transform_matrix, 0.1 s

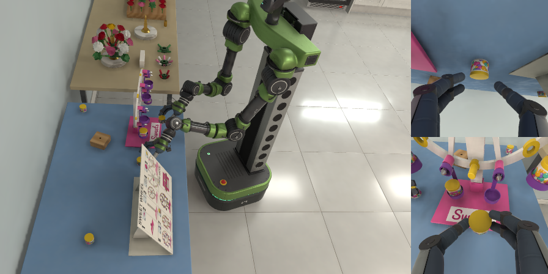R 557 -38 101, 69 -18 -70, -17 -98 8, 31, tips 0 -24 145, 12 25 146, -12 24 146. L 724 167 56, 74 -9 -67, 12 99 0, 51, tips 0 35 145, 12 -34 146, -12 -34 147. Base. Camera 1037 1303 1495, -34 -59 -73, -92 38 13
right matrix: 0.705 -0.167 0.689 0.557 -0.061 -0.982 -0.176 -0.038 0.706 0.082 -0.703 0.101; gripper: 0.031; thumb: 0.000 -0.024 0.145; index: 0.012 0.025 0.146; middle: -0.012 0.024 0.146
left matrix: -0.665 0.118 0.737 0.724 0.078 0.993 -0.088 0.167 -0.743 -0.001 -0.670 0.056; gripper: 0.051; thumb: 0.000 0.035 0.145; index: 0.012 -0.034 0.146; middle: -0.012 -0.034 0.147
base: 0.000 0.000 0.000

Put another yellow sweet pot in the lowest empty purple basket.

right gripper: 0.016; thumb: 0.000 -0.014 0.142; index: 0.012 0.015 0.144; middle: -0.012 0.015 0.144
left matrix: -0.665 0.118 0.738 0.733 0.078 0.993 -0.088 0.165 -0.743 -0.001 -0.669 0.038; gripper: 0.052; thumb: 0.000 0.034 0.145; index: 0.012 -0.033 0.146; middle: -0.012 -0.033 0.147
